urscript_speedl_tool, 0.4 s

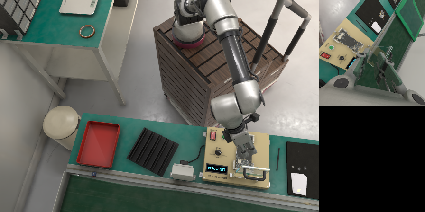R 235 990 270, 40 88 -27, 15 -35 -92, 24. Camera 1319, -8 91 41, 100 8 0

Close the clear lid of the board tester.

speedl(in_tool([-0.026, 0.141, -0.014, 0.07, 0.08, 0.67]), a=5)
rq_move(200)
